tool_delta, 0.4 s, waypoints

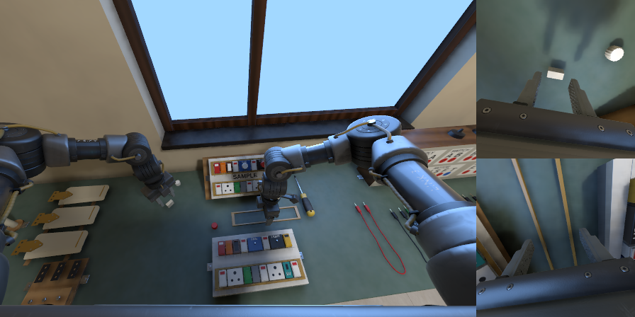R 113 672 309, 0 100 -1, 11 -1 -99, 76. L -298 652 361, 0 100 0, 60 -1 80, 46. Base. Head 0 48. Camera 705, 0 74 67, 100 0 0

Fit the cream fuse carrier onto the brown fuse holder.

R500500518500500500477 L501500501 B500500500 E500500
